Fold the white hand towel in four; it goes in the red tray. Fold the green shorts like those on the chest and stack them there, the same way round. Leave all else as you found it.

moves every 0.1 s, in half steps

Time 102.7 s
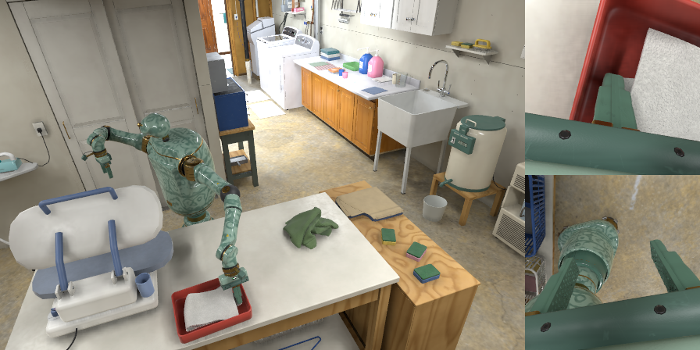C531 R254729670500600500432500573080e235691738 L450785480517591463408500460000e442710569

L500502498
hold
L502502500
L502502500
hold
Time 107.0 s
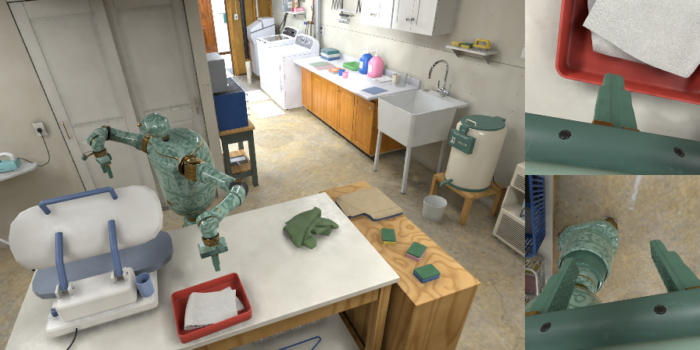C531 R254729670500600500432500573080e235691738 L429758499507598479406500466000e452710578

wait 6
L500500500
hold
L500500502
L500500502
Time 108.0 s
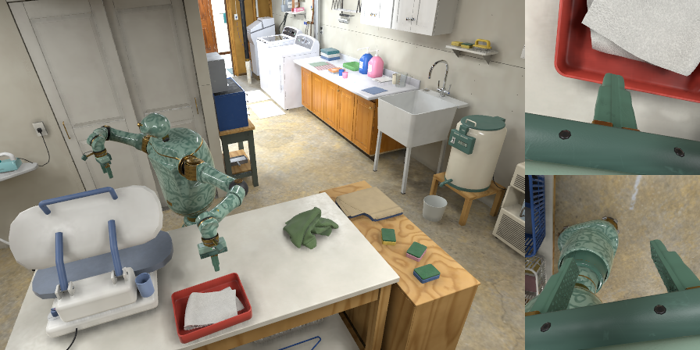C531 R254729670500600500432500573080e235691738 L429758500507598480406500466000e451710578

L502500502498500500536
L512506504494500499500
L525514508488498496500
L540522514483498493500
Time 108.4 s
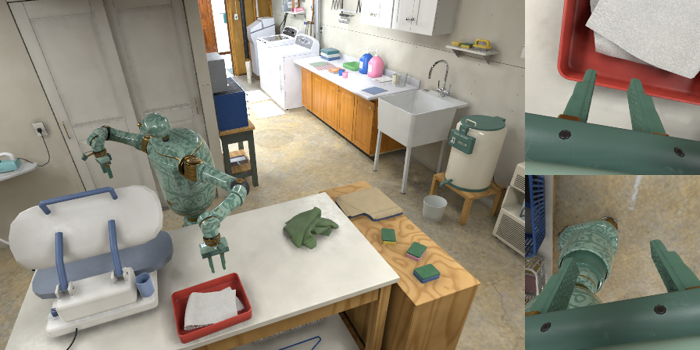C531 R254729670500600500432500573080e235691738 L430759500508597478406500466036e454710581

L552528520477500491500
L556530520473500490500e539526566
L554528518473498492500e535528568
L544524514479498493500e527526554
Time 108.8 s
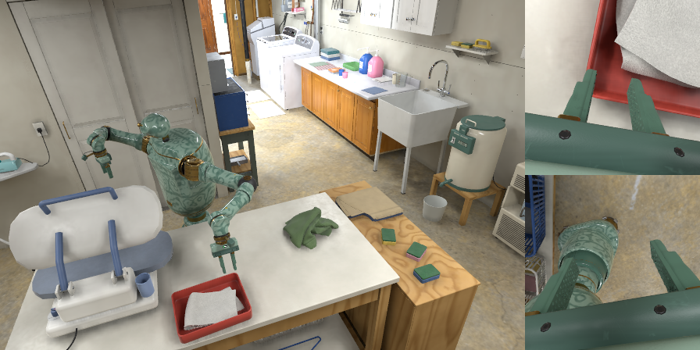C531 R254729670500600500432500573080e235692738 L442765504515590459406500465036e461715594

L533518513485500494500
L517510507492500497500
L506502503
hold
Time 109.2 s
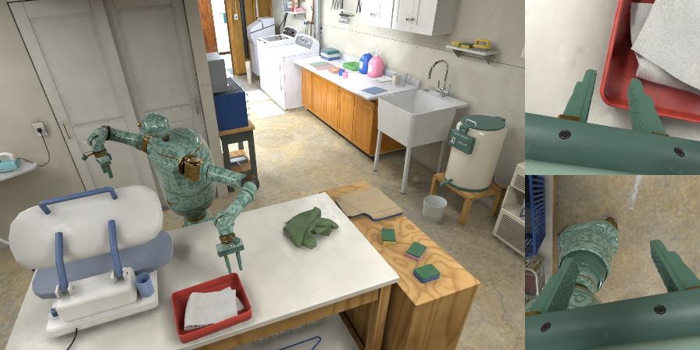C531 R254729670500600500432500573080e235691738 L447768506517587453406500465036e464717599

hold
hold
L494500497 B499500501
L485500494500502500500 B498501504
L475498490 B497502507
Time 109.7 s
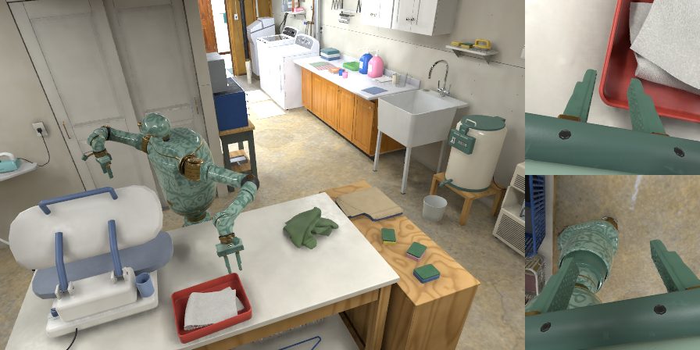C531 R254729670500600500431500572080e235691738 L446768506518587453406500465036e464717599

L465498487500504500500 B495503509
L456500486500506500500 B494504511
L448500484500506500500 B493505514
L438498479500506500500e481494463 B491506517
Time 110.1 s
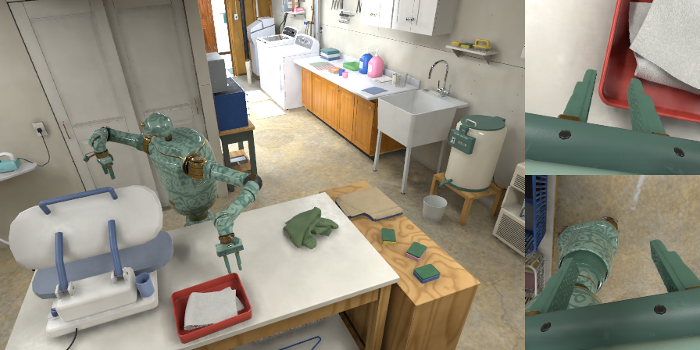C531 R258729666500600500428500570080e237691734 L446768506518587453406500465036e467715597

L433498474500508500500e476496458 B490506519
L427498473500508502500e474496454 B490506520
L421498473500508500500 B489507521
L415498472500510500500 B488508522
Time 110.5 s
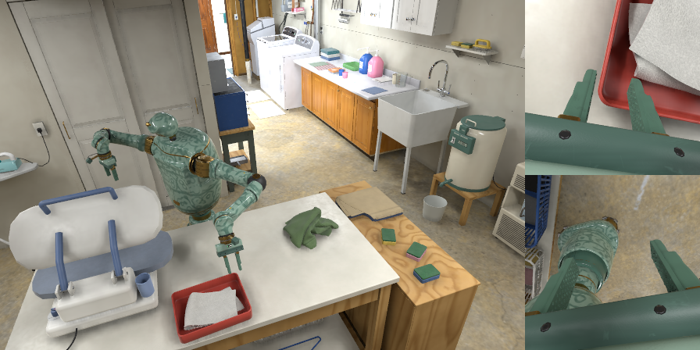C531 R265729661500600500424500565080e239691728 L446768505518587453406500465036e472713594

L415498472500510500500 B488508523
L415498472500510500500 B488507524
L413498471500510500500 B488507524
L411498471500510500500 B487508524
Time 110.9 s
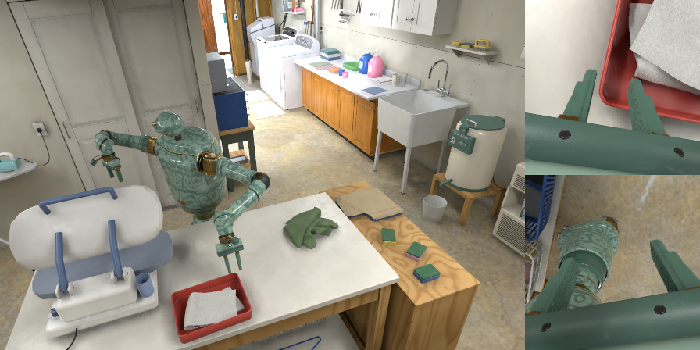C531 R272729655500600500420500560080e242691720 L446768506518587453406500465036e477710590

L415498472500508502500 B488508523
L423498473498508502500 B489507521
L425498473498508500500 B489506520
L429498476500508500500 B490506519
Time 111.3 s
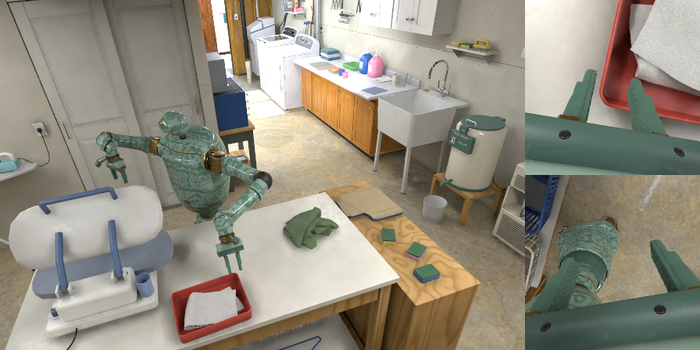C531 R280729651500600500416500555080e246691713 L446768506518586453406500465036e480707588

L438496479500508500500 B491506517
L446498480500506500500 B492505515
L454498483500506500500e471488474 B493504513
L461498488 B495503511
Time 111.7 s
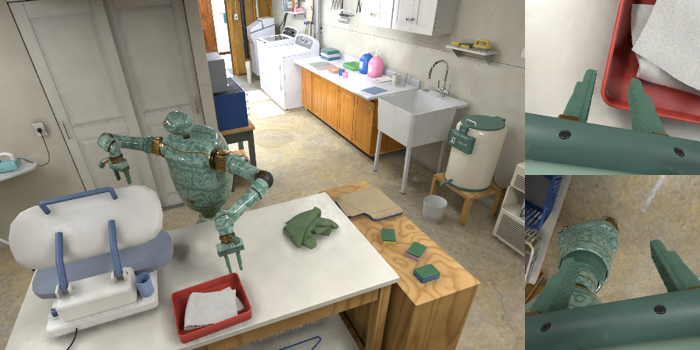C531 R285729648500600500414500551080e249691709 L447768506517587453406500465036e481705587

L473496492 B496503508
L484500496500502500500 B497502505
L492500497
L492498499 B500501502
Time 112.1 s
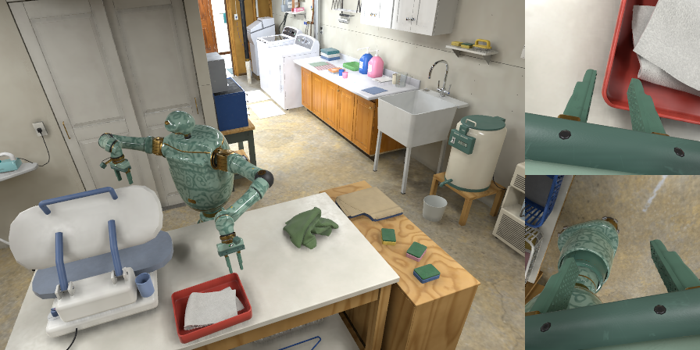C531 R287729647500600500413500550080e250692707 L447768506518587453406500465036e481705587

L484498498500502500500 B499502503
L475500494 B498503506
L465500493500504500500 B497504509
L457498490500506500500 B496506512
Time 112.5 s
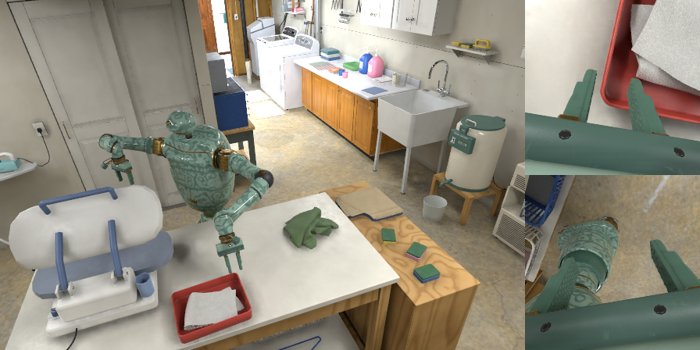C531 R290729645500600500412500548080e251692705 L446768506518587453406500465036e481704586

L445498488500506500500 B495507514
L437498487498506500500 B494509516
L429498486498508500500 B493510518
L423498485500508500500 B493511520
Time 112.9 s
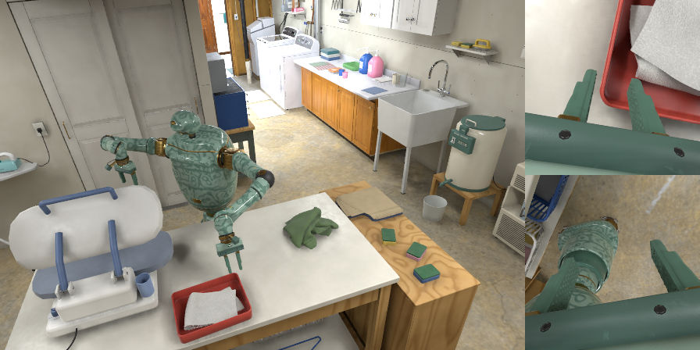C531 R296729642500600500410500544080e255692699 L446768506518586453406500465036e483704585

L417498484500508502500 B493511522
L414498482500510502500 B492511523
L412498481500510500500e436494469 B491512523
L409498483500510500500e430490468 B491512523
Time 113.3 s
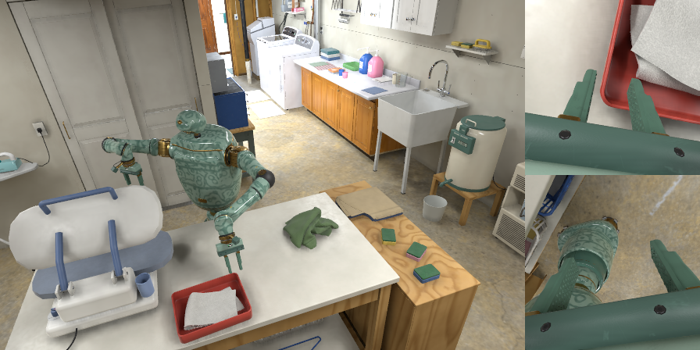C531 R305729636500600500408500538080e261691691 L446768506517587453406500465036e483703585

L409498483498510500500e433496472 B492512523
L411498483498510500500 B492512523
L412498481500508500500 B492512523
L419498484500508500500 B492511522
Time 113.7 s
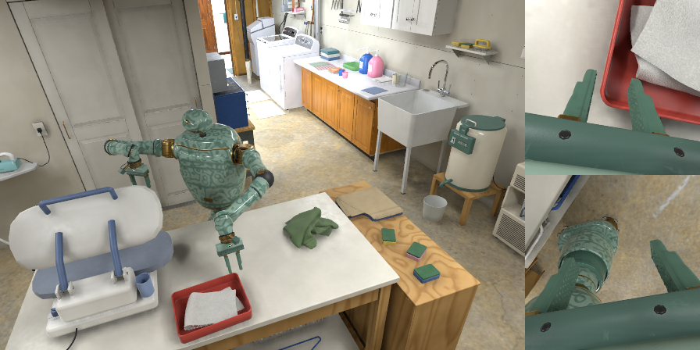C531 R317729631500600500405500531080e267691682 L446768506518587453407500464036e482703585

L423496485500508500500 B493511520
L429496486498508500500 B494510518
L435500487498508500500 B494509517
L445500490500506500500 B494508515
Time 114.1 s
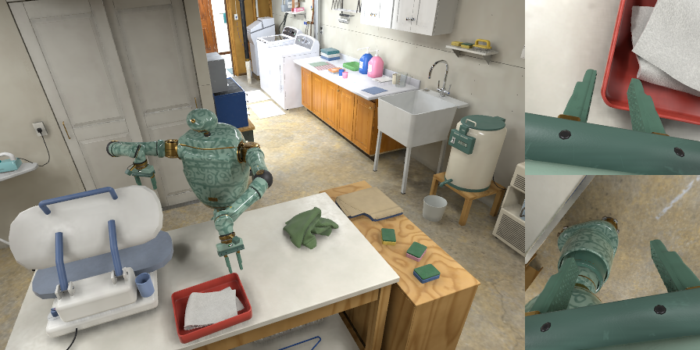C531 R324729627500600500404500526080e273691676 L446768506518587453406500465036e481705587

L455496492500504502500 B496506512
L463496493498504502500 B497505510
L473500494498504500500 B497504507
L486500498 B498502504
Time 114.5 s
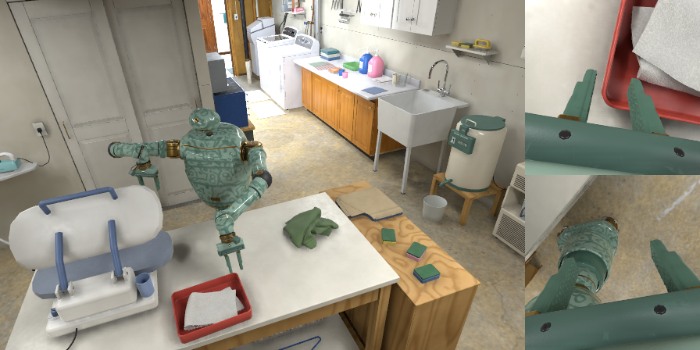C531 R329729626500600500403500523080e277691673 L447768506517586453406500465036e480706589

L496498501
L498498500500500500500
L498500500
hold
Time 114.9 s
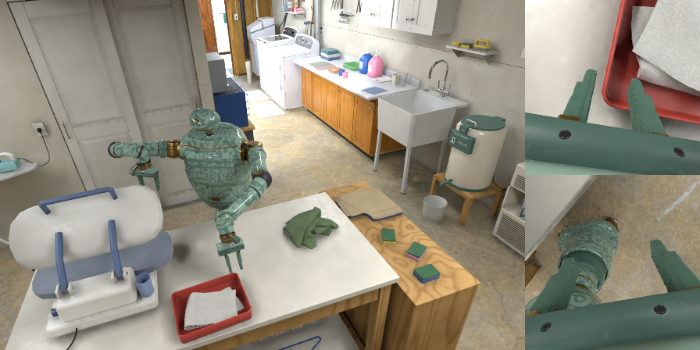C531 R330729626500600500403500523080e277691673 L447768506517586453406500465036e479706589

hold
hold
L503506496
L503514492
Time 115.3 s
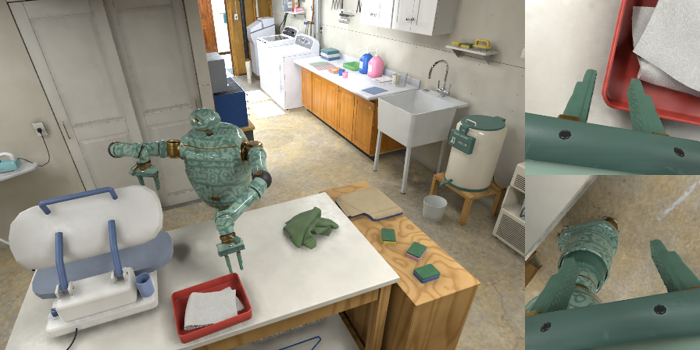C531 R330729626500600500403500523080e277691673 L447768506518586453406500465036e479706589

L506524489
L508530485
L508534483
L507534481
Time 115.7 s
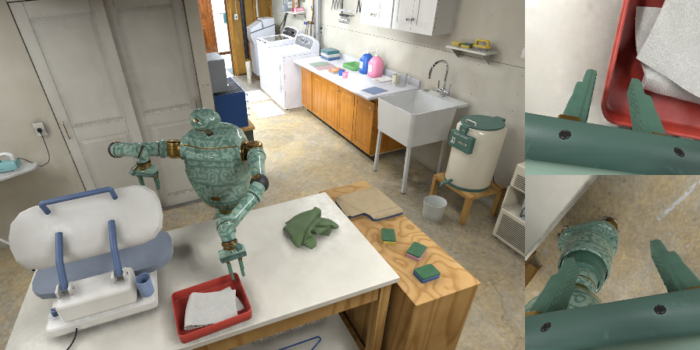C531 R330729626500600500403500523080e277691673 L449776502518587453406500465036e475711589

L508532483
L508532483
L506526485
L503520490
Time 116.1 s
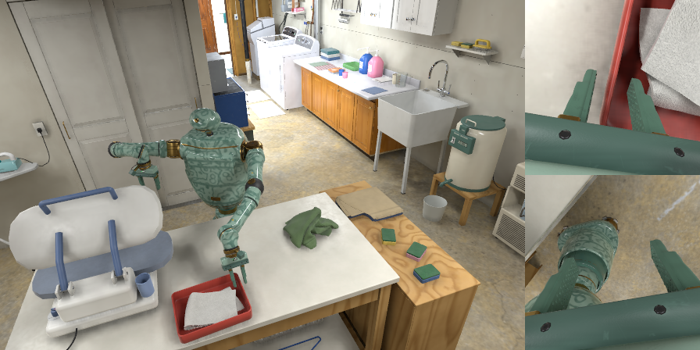C531 R330729626500600500403500523080e277691673 L450782499518587453406500465036e469717589

L501508496
hold
hold
L502498500
L502498500500500500495
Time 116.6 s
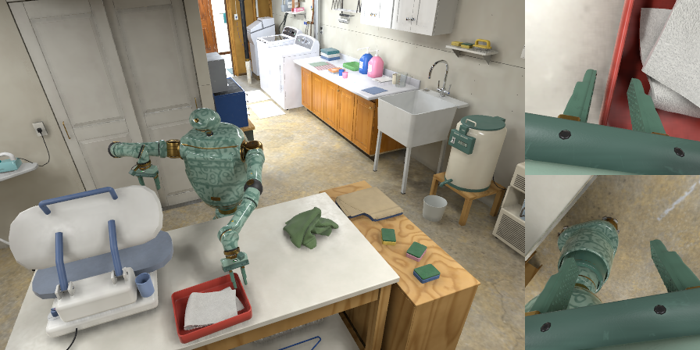C531 R330729626500600500403500523080e277691673 L450783498518587453406500465036e468718589

hold
L500498500500500500495
hold
L500500502500500500495
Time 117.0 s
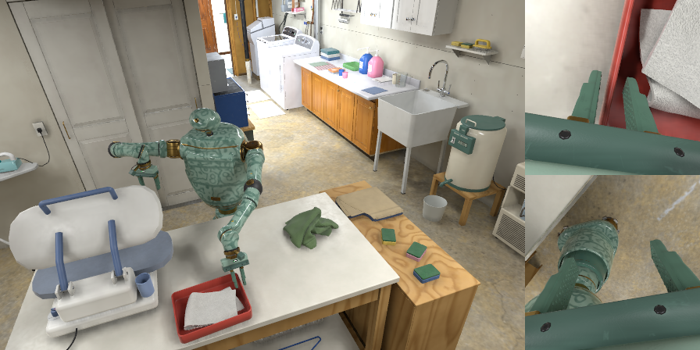C531 R330729626500600500403500523080e277691673 L450783498518587453406500465021e467718589

L500500502
L500498500500500500495
L500498500
L500500502500500500495
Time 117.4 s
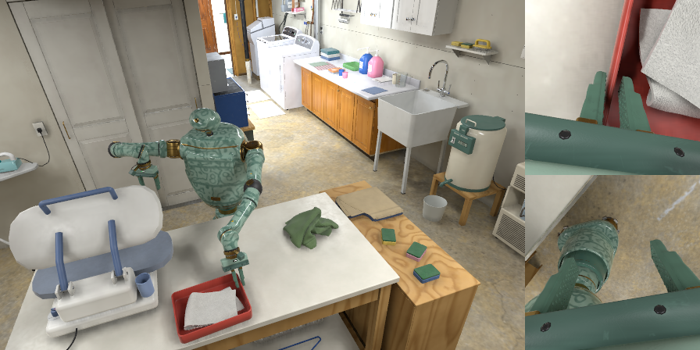C531 R330729626500600500403500523080e277691673 L450783498518587453406500465016e467718589

hold
L502498500500500500497
L500498500
L500498502500500500497
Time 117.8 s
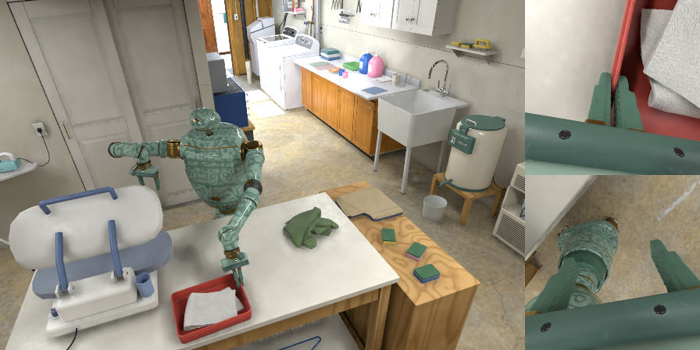C531 R330729626500600500403500523080e277691673 L450783498518587453406500465005e467718589

hold
hold
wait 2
L500500500500500500504
hold
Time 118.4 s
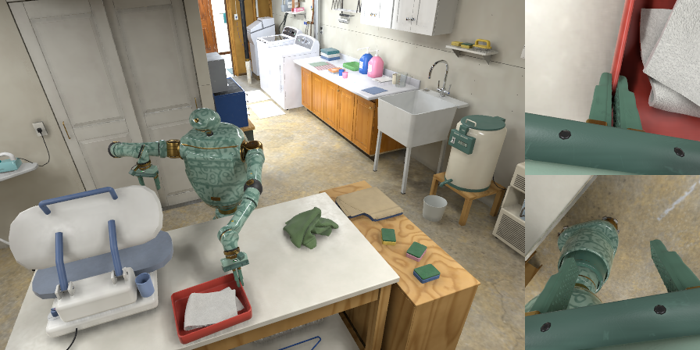C531 R330729626500600500403500523080e277691673 L450783498518587453406500465005e467718589

hold
hold
hold
L498498512
L496498526
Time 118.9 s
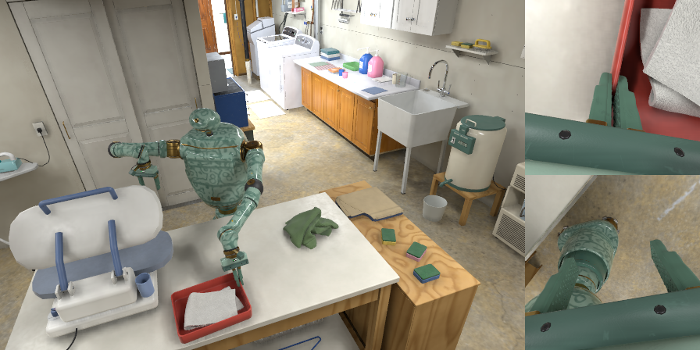C531 R329729626500600500403500523080e277691673 L450783499518587454406501465005e469717589

L496496542
L494496554e562472503
L494496558
L494496560
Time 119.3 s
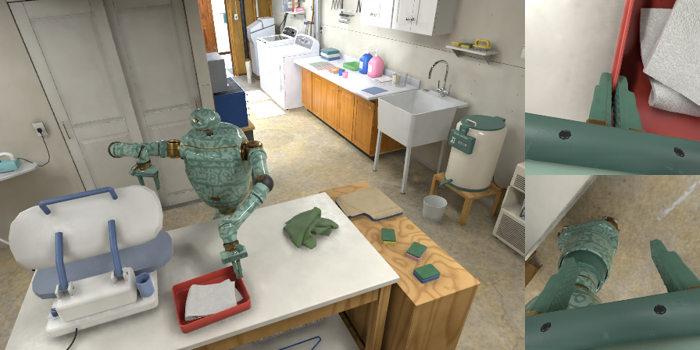C531 R330729626500600500403500523080e277691673 L448783511518587453406501465005e481712590

L495498560
L497498560
L498498558
L498498558
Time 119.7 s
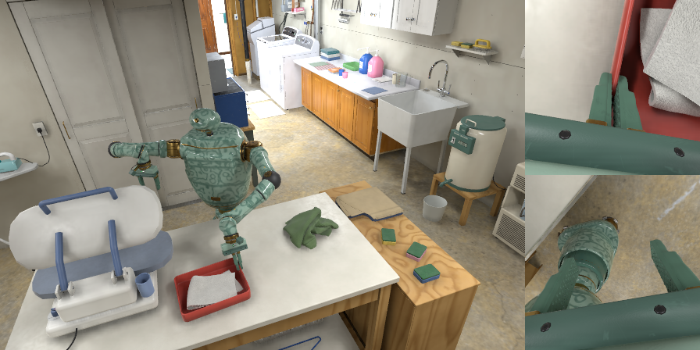C531 R330729626500600500403500523080e277691673 L448783523518587453406500465005e490710592

L500498559
L502496557500502500500e529484510
L504498557e527484510
L504498559
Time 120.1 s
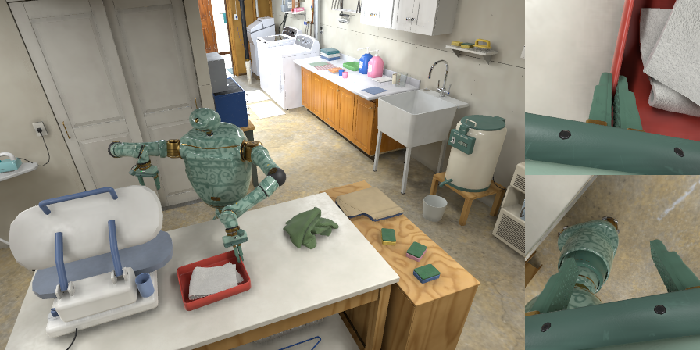C531 R330729626500600500403500523080e277691673 L448782536517587453406500466005e496707594

L504498557500502500500
L506498557
L508500558500502500500
L508500558500502500500
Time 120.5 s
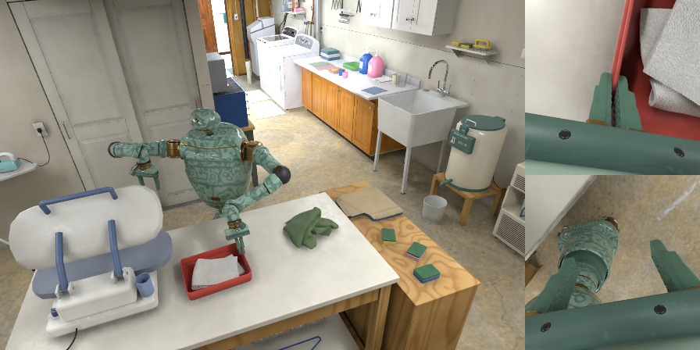C531 R330729626500600500403500523080e277691673 L449783548516587453406500467005e502706597

L510498556500502500500
L510498556500504500500
L512500556
L512500556500502500500
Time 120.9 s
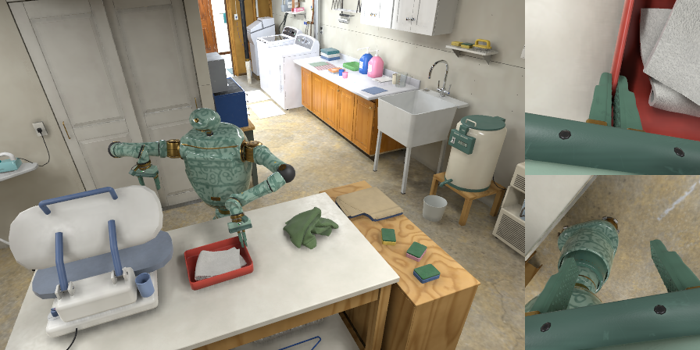C531 R330729626500600500403500523080e277691673 L452782560515587452405500469005e508706600

L514500557500502500500
L516500555500504500500e522496515
L516500555500504500500
L516500555500504500500
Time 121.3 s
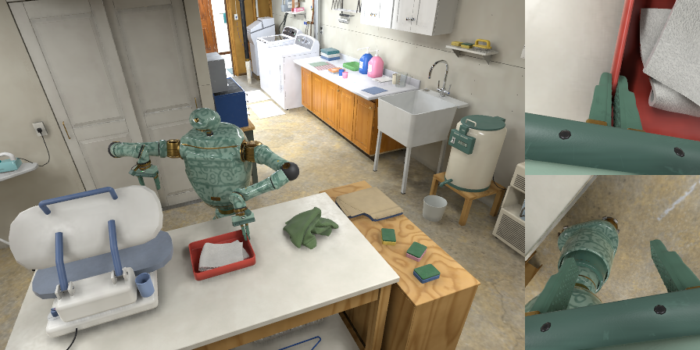C531 R330729626500600500403500523080e277691673 L455782572514587452404500472005e513705603

L518500555
L518500555500504500500
L520502555500504500500
L521502551500504500500e527522526
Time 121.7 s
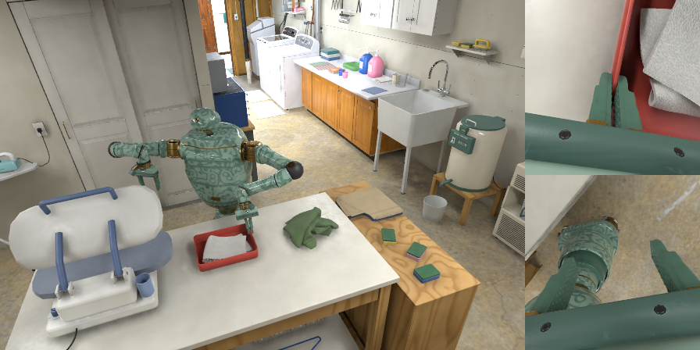C531 R330729626500600500403500523080e277691673 L459782583512587452403500475005e519707607

L516502541e523520521
L512504526500502500500e514516516
L506504513e507506507
Le502502502
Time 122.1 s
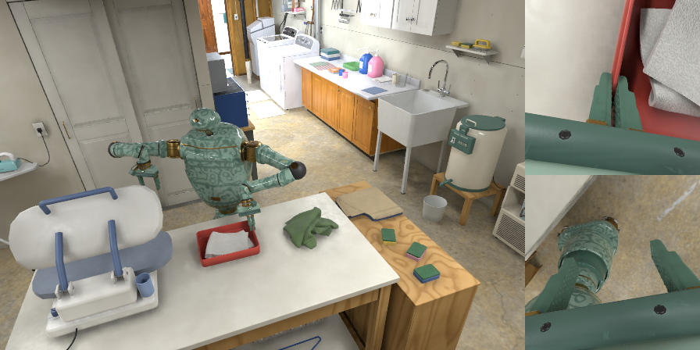C531 R329729626500600500403500523080e277691673 L461782588512587451403500476005e523709611

hold
hold
L500498500
hold
L500498500
